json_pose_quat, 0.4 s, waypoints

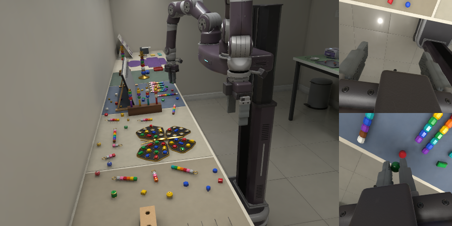R 236 -528 77, -1 2 -100, 67 -74 -2, 16. L 162 490 241, 0 0 -100, 0 -100 0, 94. Base. Camera 470 1239 599, -10 -91 -40, -99 14 -6
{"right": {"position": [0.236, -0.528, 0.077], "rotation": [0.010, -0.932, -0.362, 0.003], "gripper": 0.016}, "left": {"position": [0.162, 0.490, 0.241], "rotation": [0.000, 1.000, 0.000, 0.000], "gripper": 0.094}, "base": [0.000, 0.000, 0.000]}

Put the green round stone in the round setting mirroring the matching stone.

{"right": {"position": [0.263, -0.388, 0.120], "rotation": [0.071, -0.915, -0.396, 0.028], "gripper": 0.000}, "left": {"position": [0.162, 0.491, 0.241]}}
